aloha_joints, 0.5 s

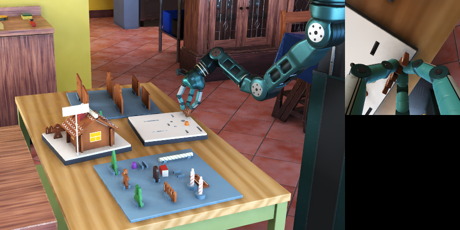R joints 95 37 74 48 -85 115, 140 -552 55, 18 -16 -97, -89 40 -23, 4, tips 0 -15 153, 7 4 150, -7 4 150. Torso joints 602. Base. Camera 1558 825 783, -65 -67 -36, -72 69 2
[1.661, 0.638, 1.294, 0.837, -1.489, 2.009, 0.03, 0.000, -0.015, 0.153, 0.007, 0.004, 0.150, -0.007, 0.004, 0.150, 0.602, 0.000, 0.000, 0.000]

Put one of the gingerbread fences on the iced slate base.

[1.662, 0.634, 1.291, 0.830, -1.493, 2.008, 0.00, 0.000, -0.005, 0.149, 0.000, 0.000, 0.146, 0.000, 0.000, 0.146, 0.602, 0.000, 0.000, 0.000]
